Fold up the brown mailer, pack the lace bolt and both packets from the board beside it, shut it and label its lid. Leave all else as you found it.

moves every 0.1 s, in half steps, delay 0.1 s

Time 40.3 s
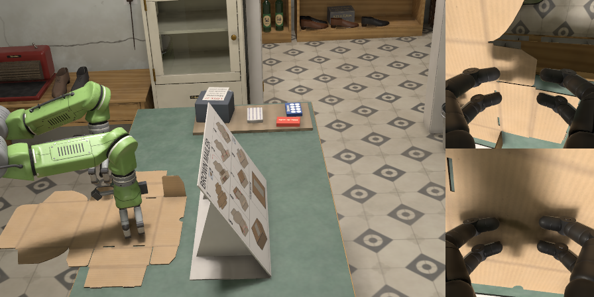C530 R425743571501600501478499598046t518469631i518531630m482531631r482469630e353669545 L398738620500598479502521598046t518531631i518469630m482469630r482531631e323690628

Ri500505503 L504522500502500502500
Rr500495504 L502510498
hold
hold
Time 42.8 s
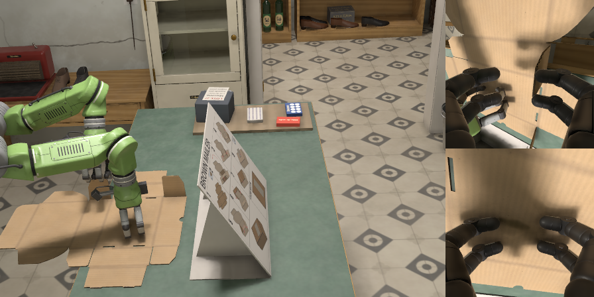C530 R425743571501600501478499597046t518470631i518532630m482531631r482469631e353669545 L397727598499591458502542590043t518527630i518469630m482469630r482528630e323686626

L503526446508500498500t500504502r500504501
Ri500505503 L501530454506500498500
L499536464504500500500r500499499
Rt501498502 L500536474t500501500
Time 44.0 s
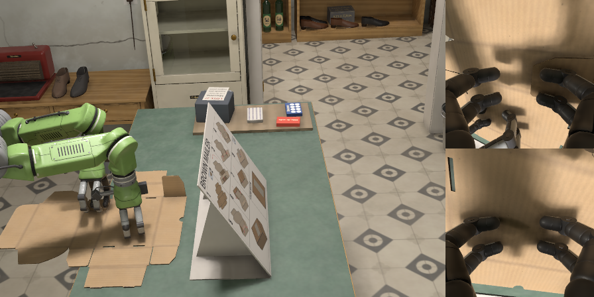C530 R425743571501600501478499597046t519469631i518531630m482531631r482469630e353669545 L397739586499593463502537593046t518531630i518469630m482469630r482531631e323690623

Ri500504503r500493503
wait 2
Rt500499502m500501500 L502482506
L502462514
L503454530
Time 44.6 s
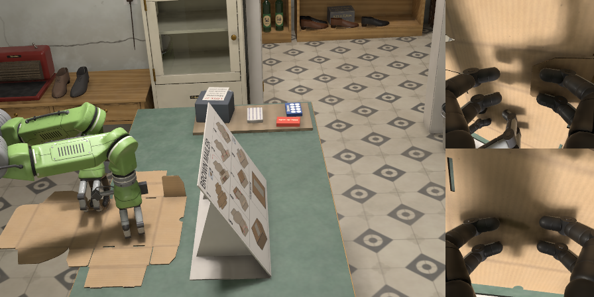C530 R425744571501600501478499597046t518469630i518531630m482531631r482469630e353669545 L397736587499593462503538593046t518531631i518469630m482469630r482531630e323688623

Rr500493504 L503456542
L503466552
R492524496 L503476558
R492498496 L503480566e506494512
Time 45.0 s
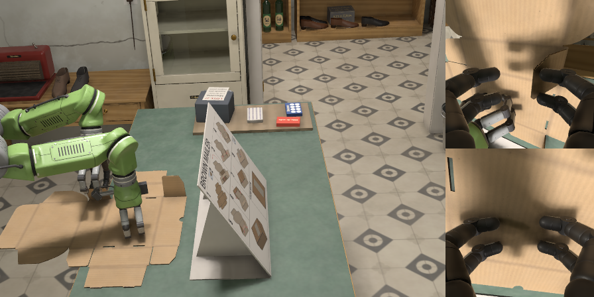C530 R425744571501600501478499597046t518469630i518531630m482531631r482469630e353669545 L397727597499593462502538593046t518531631i518469630m482469630r482531630e323685626

R490468490502504502500 L509478564502500500500
R473456464508516502500i500501501m500499500r500498502 L536480519514500500500
R451458437514526502500t500503499i500493498m500495499r500508497 L559484469524502500500
R437470421516530502500t500506497i500488495m500491497r500514494 L567496443528506497500
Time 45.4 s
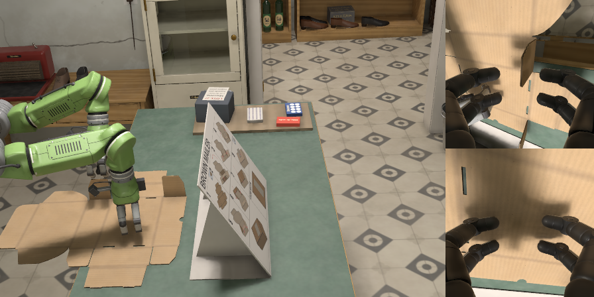C530 R421737567500600505485495599050t518468632i518534633m482531631r482464634e345670539 L404723605499595468503532595046t518531631i518469630m482469630r482531630e331683625

R434476417516530502500t500507497i500486495m500489496r500515494 L565512437528510497500
R433488419514520504500t500498500i500502500m500504501r500499500 L559530439526516496500
R431496423512508504500r500493502 L553544445522522494500
R429504425510502502500 L549554447520526494500
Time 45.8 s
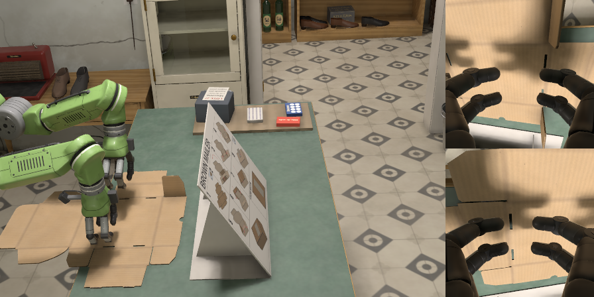C530 R407733549501599516503484599038t518472630i518526630m482525629r482474630e327671530 L417728593498599487512513598046t518531631i518469630m482469630r482531630e346680617

R431510431508500502500e436524481 L543554449520526494500e526498476
R455526457r500499500 L525552468512516494500
R482538484 L508552486
R496532498 L500550498
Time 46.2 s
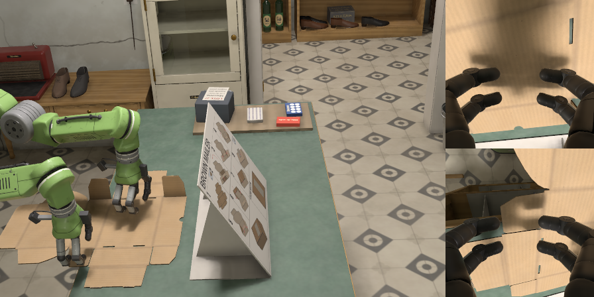C530 R396737538501598521503479598045t518469631i518530631m482530630r482469631e318676527 L425739585499600498527502596046t518531631i518469630m482469630r482531630e353680611

R498520502 L498546502500500498500
R500508502 L498526500
L494524500i500500501m500500501r500501502
Lt500501502i500500502
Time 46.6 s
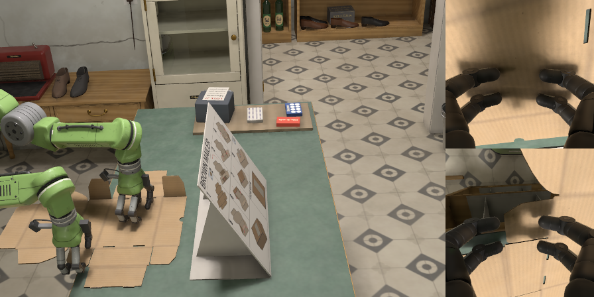C530 R395741538501598521503479598045t518469631i518530631m482530630r482469631e319677527 L425744585501600498527501596045t519530629i518469629m482469629r482530629e353681611

Lm500500502r500501503
Lt500502503
hold
Li500500502r500501503
R504502500 Lt500502503i500500503
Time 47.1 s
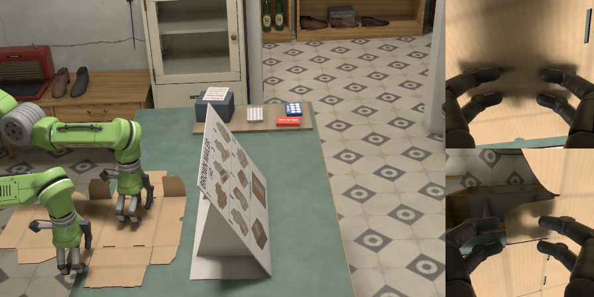C530 R395741538501598521503479598045t518469631i518530631m482530630r482469631e319677527 L425744585501600498527501596045t519530630i518469630m482469630r482531629e353681611

Lm500499502r500501504
Li500499503
hold
Lt500502503r500502503
R504504504
R504510506
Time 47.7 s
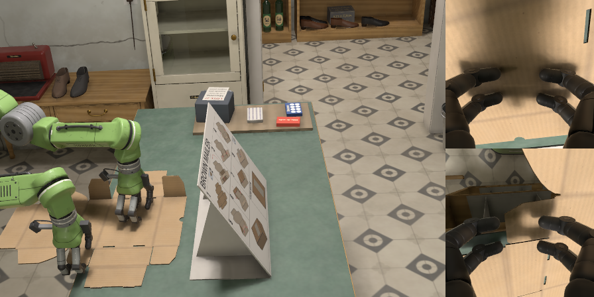C530 R396741538501598521503479598045t518469631i518530631m482530630r482469631e319677527 L425744585501600498527501596045t519530630i518470630m482470631r482531630e353681611

R504510510
R504506518 Lt499503503i500498502m500498501
R502500518502498500500
R502492510506498500500 Lr500503503
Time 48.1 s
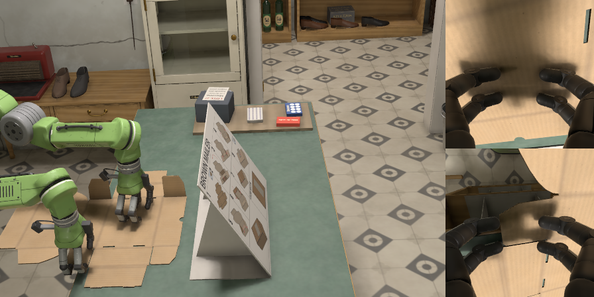C530 R396742540501598521503479598047t518467631i518530631m482530630r482468631e319678528 L425744585501600499527501596044t518530631i518470631m482470631r482531630e353681611

R502486506512500500500
R502478504516502500500t500504498 Lt500503503
R502470508520500500500r500503499 Li500497502
R502466512524500500500t501505498r500504499 Lm500497501
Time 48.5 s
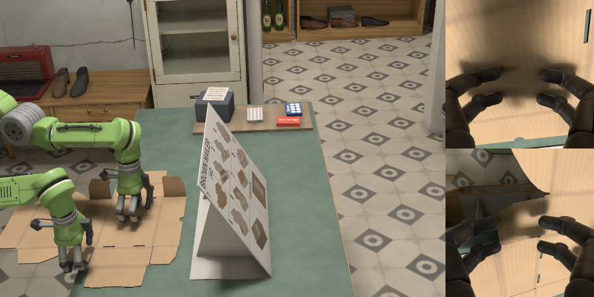C530 R396738541501596529502471596048t518466631i518530631m482530630r482467631e319676527 L425744585501600499527501596044t518530631i518470630m482470631r482531630e353681611

R504462516528500499500t501505498 Lt500504503
R502464522528500499500t500506499
R503468528524500502500r500504500
R503474534514500502500t500504500 Lt501504503i500496502
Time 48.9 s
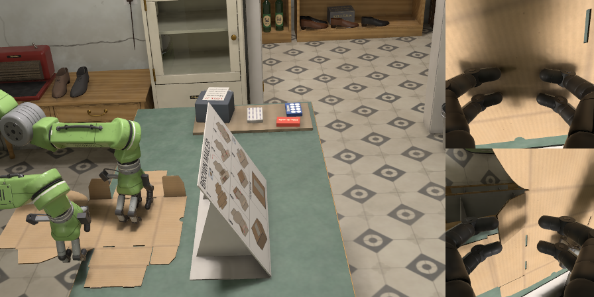C530 R396730544502589546502454589045t519469630i518530631m482530630r482469629e320673525 L425744585501600499527501596045t518531631i518470630m482469631r482531630e353681611

R503484542504500502500
R503494550496500500500r500500502
R501504558492500500500t500499502
R501512562490500502500t500497503r500496504
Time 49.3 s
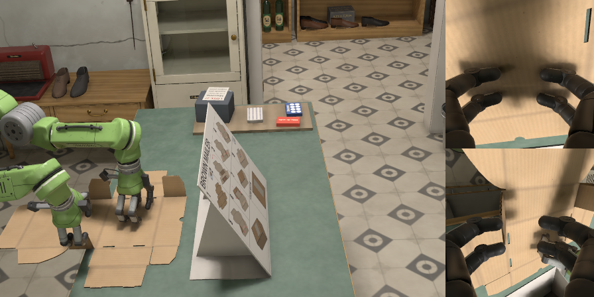C530 R397725552503588547502453588040t519474628i518530631m482530630r482474628e319672527 L426744585501600499527501596045t519531631i518470630m482469631r482531630e353681611

R501522560490500504500t500495503r500494504 Lt500504503
R503528558492500502500t500495503r500493504 Li500496503
R505526550492500500500t500498500 Lr500504504
R503534542r500497501
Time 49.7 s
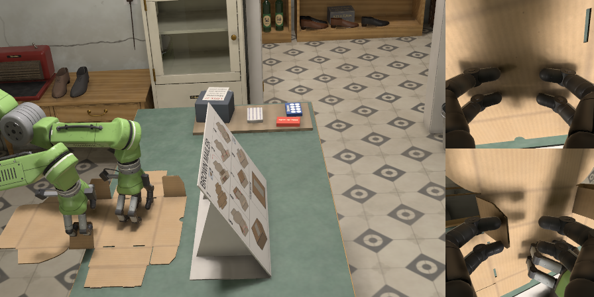C530 R397729565501592539502461592045t519470631i518530631m482530630r482469632e321673530 L426744585501600499527501596045t519531631i518469630m482469631r482531630e353681611

R503536532498500500500 Li500495503
R502534522r500499500 Li500495502r500504503
R502528514r500500499
R500522508r500501499 Lt499505502
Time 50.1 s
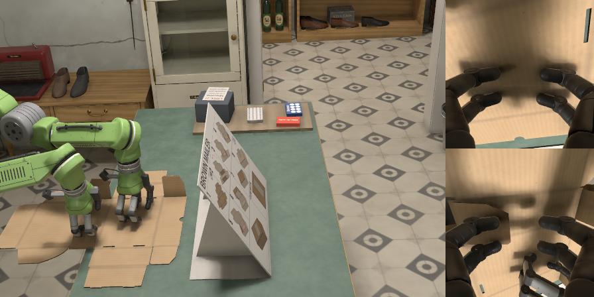C530 R397737571501593538502462593045t519469631i518530631m482530630r482467632e322676532 L426744585501600499527501596045t519531631i518469630m482468631r482531630e353681611

R502512504r500501499
R502504504r500501499 Lr500505503
R502502502 Lt500504503
Lm500499501
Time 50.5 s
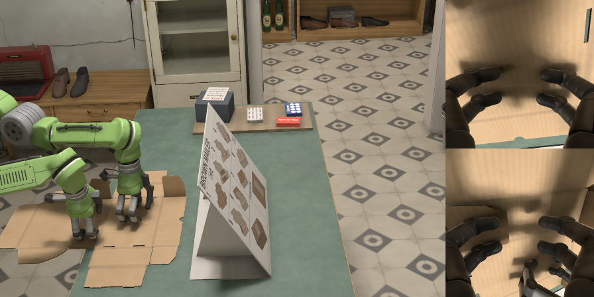C530 R397739572501593538502462593045t519469631i518530631m482530630r482469630e322677532 L426744585501600499527501596046t518531630i518469630m482469631r482531630e353681611

R502502500
Rr500501500
Li500494503r500505504
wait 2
R502482494
R502462486
R501454470
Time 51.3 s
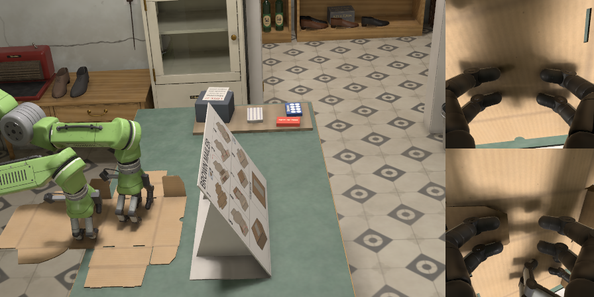C530 R397736571501593538502462592045t519469631i518530631m482530630r482469630e321675531 L426744585501600499527501596046t518531630i518469630m482468631r482531630e353681611

R501456456r500499500 Lt501503503m500500501r500506504
R501466448
R501476444
R501478434 Lt500503503m500500501
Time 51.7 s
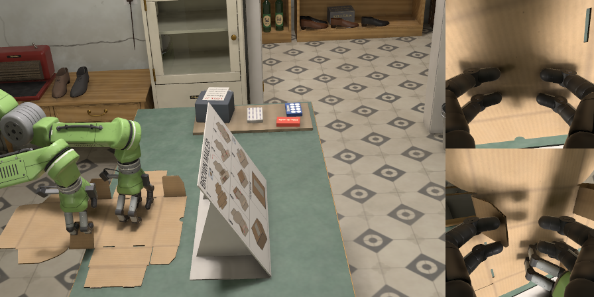C530 R397727561501592538502462592045t519469631i518530631m482530630r482469630e319672529 L426744585501600499527501596046t519531631i518469631m482469631r482531630e353681611

R507478430498500500500 Lm500499500
R539490443494500500500 Lm500500499
R575504461490500502500 Lm500500499
R595510470488500502500 Lm500501500
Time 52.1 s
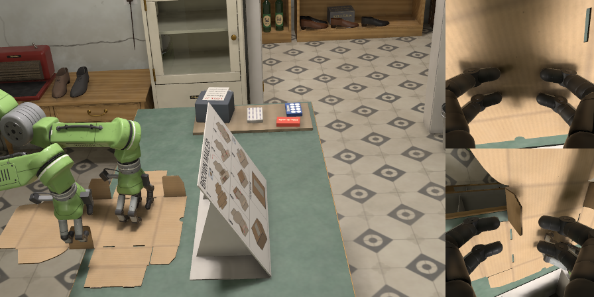C530 R402724547502593536502464593045t519469631i518530631m482530630r482469630e328670527 L426744585501600499527501596046t519531631i518469631m482469630r482531631e353681611

R598514474488500500500
R596518478490500498500
R596520482490500498500
R596522482490500498500
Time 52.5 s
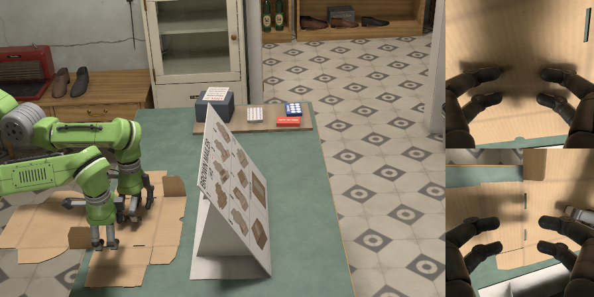C530 R422727541500596529502471596045t519469631i518530631m482530630r482469630e349667526 L426744585501600499527501596046t519531631i518469631m482469631r482531631e353681610

R596524484490502496500 Lt499502503
R596528486490502496500 Lr500507503
R590528486490500496500
R558534493492500496500
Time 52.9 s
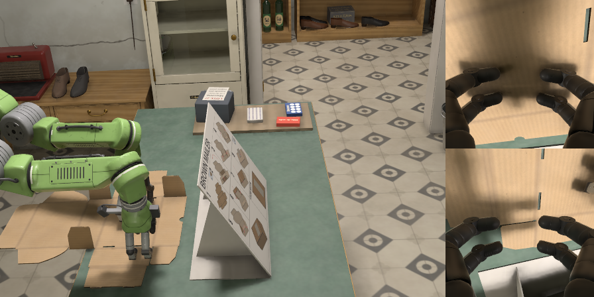C530 R442733537499597523502477597045t519469631i518530631m482530630r482469630e370660525 L426744585501600499527501596046t518531631i518469631m482469631r482531631e353681610

R520542498
R502536502
R502522502
R502510502 Lt500502503
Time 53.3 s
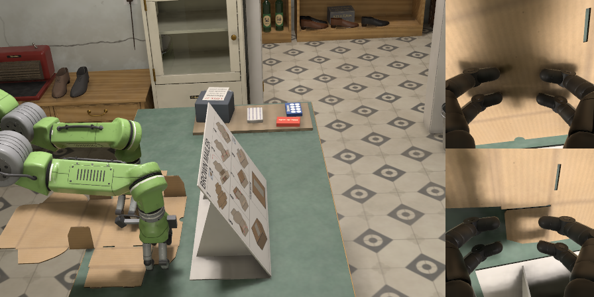C530 R447740536500598521502479598045t519469631i518530631m482530630r482469630e373660526 L426744585500600499527501596046t518531631i518469630m482469631r482531630e353681610

hold
hold
R500508506500502500500 Lt501502502m500499500r500508504
R498516510
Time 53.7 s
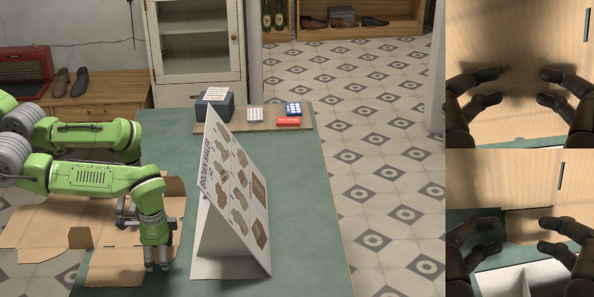C530 R447741536501598521502479598045t519469631i518530631m482530630r482469630e372661526 L426744585500600499527501596046t518531631i518469631m482469631r482531630e353681610

R498512516
R500504518
R500496514504500500500 Lt500502502i500495503
R500490508508500500500r500501500e496506494 Le496506502
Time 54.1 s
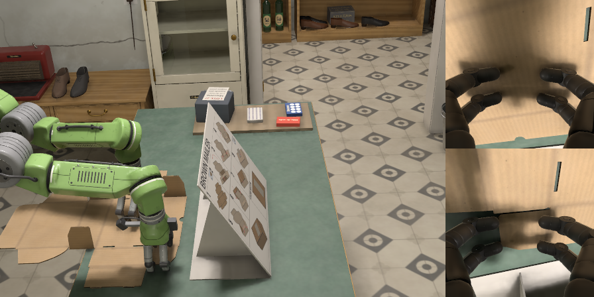C530 R447742539501598521503479598048t519467631i518530631m482530630r482468631e372661527 L426744585501600499527501596046t519531631i518469630m482469631r482531630e353681610

R500482506514500500500
R500474506518500500500t499504499
R500466510522500500500t499505499r500503500 Lt499501502
R500462516526502500500r500504500
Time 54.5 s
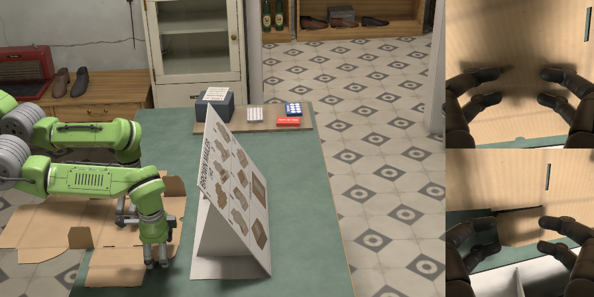C530 R447738539501595531503469595048t518466631i518530631m482530630r482467631e371661524 L426744585501600499527501596046t519532631i518469630m482469630r482532630e353681611

R502460522530500499500t500506499
R503464528528500499500r500504499 Lt500500502
R503470536518500502500t500506499
R501480542508500502500r500502500 Lr500506504
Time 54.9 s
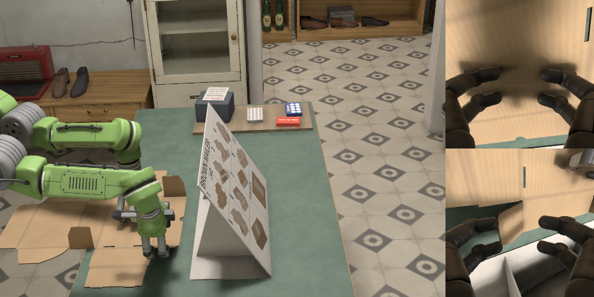C530 R447729543502588548503452588045t518469630i518530631m482530630r482470630e371659521 L426744585501600499527501596046t518531631i518469630m482469631r482532630e353681611

R501490550500500500500t500503500 Li500494503
R501502556494500500500t501501501r500498502 Lt500500502
R501512560492500502500t501499502r500496503 Lt500500502
R501518562490500502500t501496503r500494504
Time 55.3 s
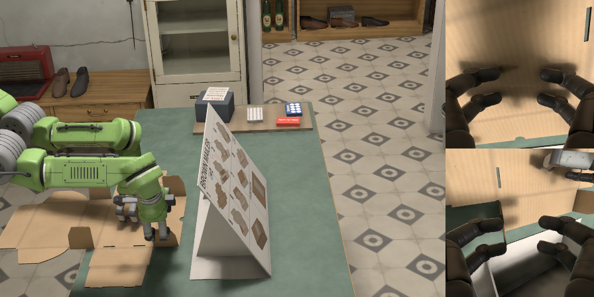C530 R448725553502589546503454589039t518475627i518530631m482530630r482475627e371658527 L426744585501600499527501596046t518531631i518469630m482469631r482531630e353681610

R501526560490500502500t500495503r500493503
R505522554490500498500t500497502r500498501
R501530546492500500500t500498501r500499499
R501536536496500500500t500498501
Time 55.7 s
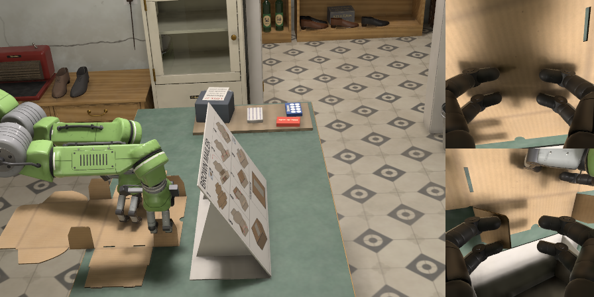C530 R448731565501592539503461592045t519470631i518530631m482530630r482469631e372658535 L426744585501600499527501596046t518530631i518468630m482469631r482531630e353681611

R502534526
R502530516t499499500 Lt501500502
R500524508 Li500496503
R500516506 Lt501501502
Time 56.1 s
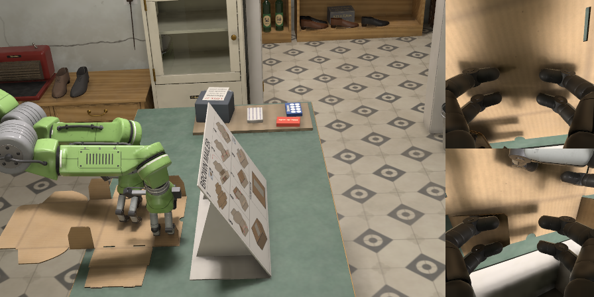C530 R448738570501593538503462593046t518468631i518530631m482530630r482469630e374659537 L426744585501600499527501596046t519530631i518468630m482469631r482531630e353681611

Lt500501502r500508504
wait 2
Rt501500500
hold
R500504502500500500500
Lt499501502
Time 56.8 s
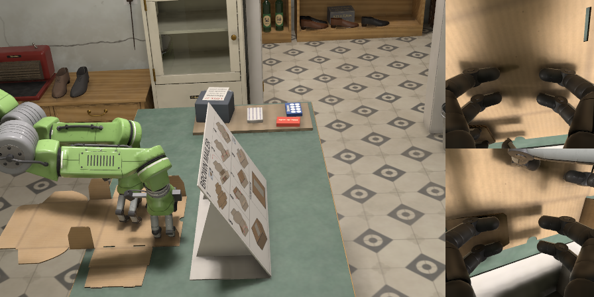C530 R448739570501593537503463593046t519469630i518530631m482530630r482469630e374659537 L426744585501600499527501596045t519530631i518469630m482469631r482531630e353681611

hold
R500500500t500504500i500497499m500497500r500502500
R500482494t500507500i500495499m500495500r500505500 Li500496504
R500462486 Lt500502502
R499454470i500495500m500495500r500505500 Lr500508505
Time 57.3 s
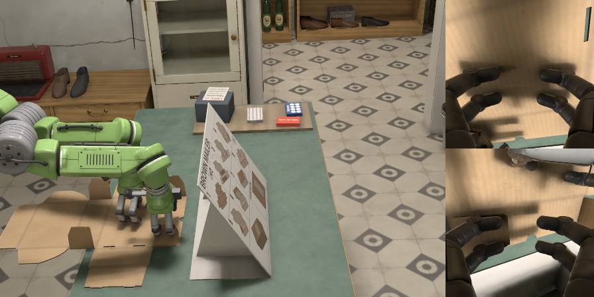C530 R448735569501593537503463593036t519475630i518527630m482527630r482472630e373659536 L426744585501600499527501596045t518530631i518469631m482469631r482531630e353681611

R499456456t500502500i500496500m500495500r500505500
R499466446i500496500m500495500 Li500496503
R499482446498500502500t500502500i500496500m500495500r500504500
R501510460486500502500t500503500i500496500m500495500r500504500
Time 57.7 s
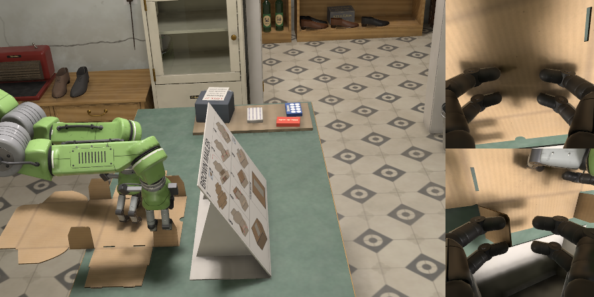C530 R448727558502593537503463593029t519477630i518522630m482521630r482477630e371658531 L426743585501600499527501596045t518531631i518469631m482469631r482532631e353681611

R504536474472500503500t500503500i500496500m500495500r500504500 Lr500507504
R506546484466500501500t500503500i500496500m500495500r500504500 Lt501501502
R506546484464500501500t500503500i500496500m500495500r500504500
R504548484464500501500t500504500i500496500m500495500r500504500 Li500495503
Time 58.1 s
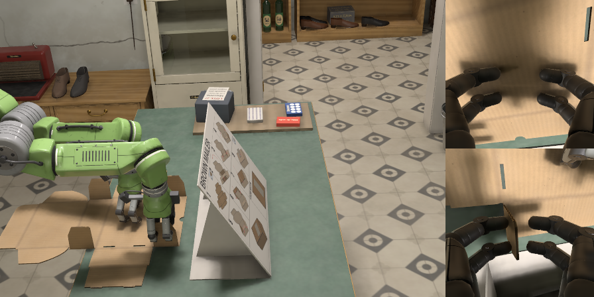C530 R448736552500599516504485599020t519481630i518517630m482515630r482482630e374658535 L426743585501600499527501596045t519530631i518469631m482469631r482532631e353681611

R506544484468500501500t500504500i500496500m500495500r500504500 L492522502
R504528490480500498500t500504500i500496500m500495500r500504500 L492498502
R502510498492500498500t500504500i500496500m500495500r500504500 L492468508498498502500r500506504
Rt500504500i500496500m500495500r500504500 L493440534492490502500t499501500i500498501
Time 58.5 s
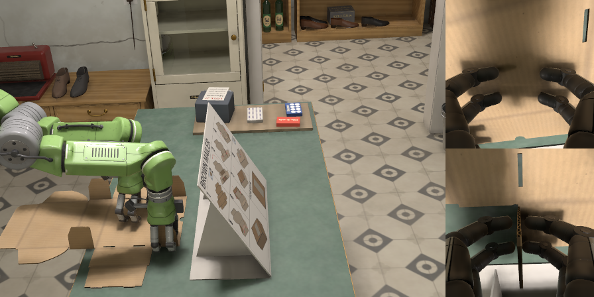C530 R450743549499600500504500600011t519486631i518512630m482509630r482487630e376657538 L425741586500600498527502596050t519531633i518465633m482469631r482536634e352681611

R494494502t500504500i500496500m500495500r500504500 L491424564486480502500t499500498i500503498r500497498
Rt500504500i500496500r500504500 L487424580484476502500i500504497r500495496
Rt499504500i500496500m500499500r500499500 L490428584484476504500t500499499r500495497
Rt499499500i500496501r500499500 L492438590484478504500
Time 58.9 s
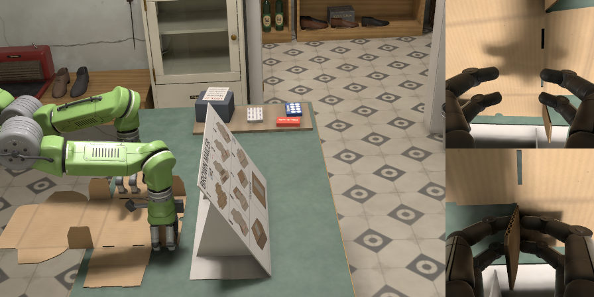C530 R449742550500600500504500600002t519490631i518508630m482506631r482489631e376657539 L424725601500599487511513599047t518531631i518468631m482469631r482533631e349677620

Rt500502498i500497498m500494496r500505497 L494452596486484504500
Rt500508494i500489492m500485490r500514492 L494468602488492504500
Rt500514490i500483486m500479484r500521486 L492480606490496502500
Rt500514490i500482486m500479484r500521486 L490486608490500500500
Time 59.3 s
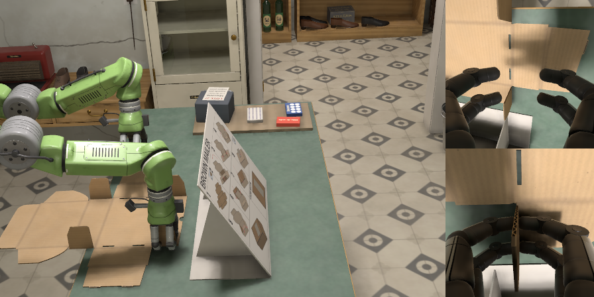C530 R450743550500600500504500600000t518491630i518505629m482505630r482491629e376657539 L423717623500597477503523597046t518531631i518469631m482469631r482532631e348673630

Rt500513491 L488488608490500500500
L490488608492500500500
L490490606492500502500
L490490606490500502500
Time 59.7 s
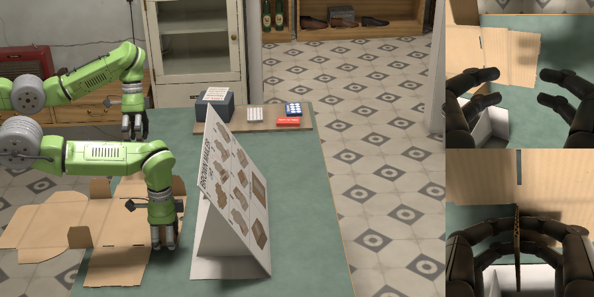C530 R449742550500600500504500600000t518491630i518505629m482505630r482491629e376657538 L421715646499595470503530595046t518531631i518469631m482469631r482532631e349670641

L490490598492500500500
L493492560
L494496518500500500500
hold
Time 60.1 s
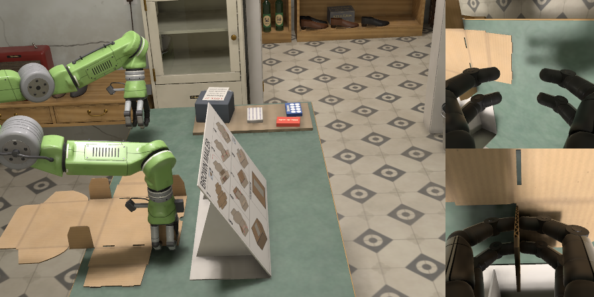C530 R450742550500600500504500600000t518491630i518505629m482505630r482491630e376657539 L420714660499594465503535594046t518531631i518469631m482469631r482532631e351666649

hold
hold
hold
hold
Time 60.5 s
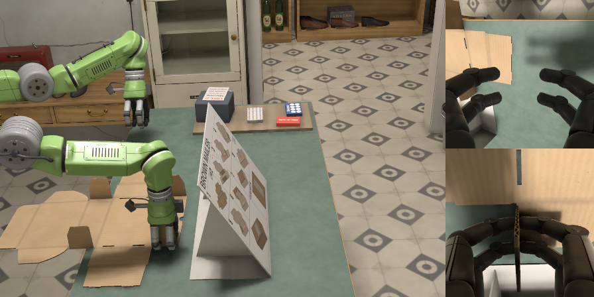C530 R449743550500600500504500600000t518491630i518505629m482505630r482491630e376657539 L420714660499594466503534594046t518531631i518469631m482469631r482532631e351666648

L496498498
hold
hold
hold
B500502500
